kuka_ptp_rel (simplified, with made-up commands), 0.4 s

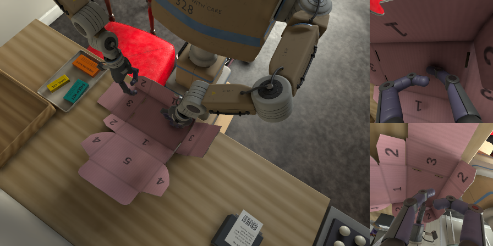R joints 96 33 -107 116 -55 0 -20, 342 -128 103, 1 34 -94, -98 -18 -8, 0, tips 0 0 146, 0 11 108. L joints 89 8 -118 93 -47 -1 81, 351 41 14, -1 -26 -97, 6 96 -26, 0, tips 0 -3 144, 0 -11 108. Torso joints 515. Base. Camera 698 216 945, -37 -13 -92, -48 88 6

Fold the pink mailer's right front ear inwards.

R: PTP_REL {A1 -1.55, A2 5.55, A3 1.11, A4 10.57, A5 -1.14, A6 -5.03, A7 39.02}
L: PTP_REL {A1 -0.17, A2 -0.04, A3 -0.04, A4 -0.22, A5 0.06, A6 0.00, A7 -0.16}
L: GRIP(2.6)
L: SET_thumb({thumb_x 0.0, thumb_y 3.2, thumb_z 1.5})
SET_torso({t1 1.0})
